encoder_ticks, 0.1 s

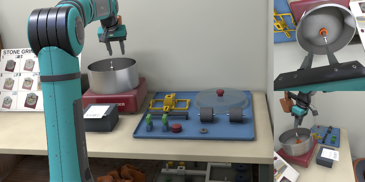R joints 18 7 89 0 58 -1, 797 -232 1006, 42 -13 -90, 28 96 0, 43. Camera -726 -94 1369, 93 -12 -34, -17 -98 -11
2248,2133,3056,2052,2708,2034,43

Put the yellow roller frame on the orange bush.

2317,2130,3037,2167,2747,1767,54
